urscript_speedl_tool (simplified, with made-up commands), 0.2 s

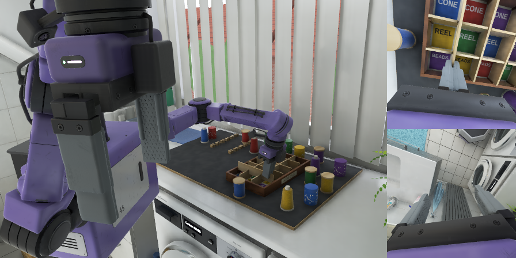R -66 128 255, 0 100 0, 32 0 95, 94. L 231 554 1031, -14 98 16, 76 0 65, 3. Base. Camera 622, -2 33 94, 100 7 0

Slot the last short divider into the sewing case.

right: speedl(in_tool([0.000, 0.000, 0.000, 0.00, 0.00, 0.00]), a=5)
right: rq_move(0)
left: speedl(in_tool([-0.008, 0.000, 0.037, 0.00, 0.00, 0.00]), a=5)
left: rq_move(255)
set_base([0.000, 0.000, 0.00])
